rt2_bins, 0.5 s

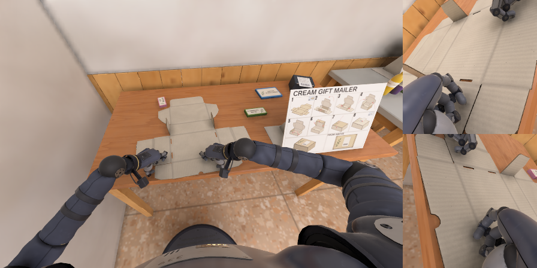R 423 -92 779, 1 0 -100, 66 75 0, 29, tips 15 16 107, 16 77 108, 6 43 75, -10 40 66, -21 39 59. L 438 145 780, 8 -6 -99, -75 66 -10, 30, tips 14 -15 107, 16 -78 108, 6 -43 75, -10 -40 66, -22 -39 59. Base. Head -7 51. Camera 123 -8 1370, 63 -8 -77, -12 -99 0

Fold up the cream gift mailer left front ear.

0 128 128 128 128 128 128 174 128 128 128 128 128 128 128 128 128 128 128 128 128 128 128 128 121 154 128 128 128 179 129 127 128 128 128 128 128 128 128 128 128 128 128 128 128 128 128 128 128 128
